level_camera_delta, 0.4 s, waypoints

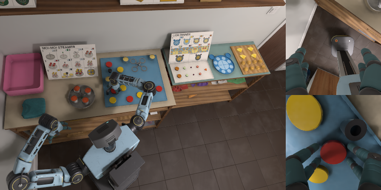R -33 1581 797, 0 100 0, -82 0 57, 58, tips 18 -37 131, 19 37 131, -19 37 131, -19 -37 131. L -344 1259 321, 0 100 0, 75 0 66, 112, tips 19 66 131, 19 -66 131, -19 -66 131, -19 66 131. Base. Camera 1607, 12 89 43, 99 -14 0

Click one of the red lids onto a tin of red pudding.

R500501500500499501499t500502500i500498501m500497500r500503500 B500500500
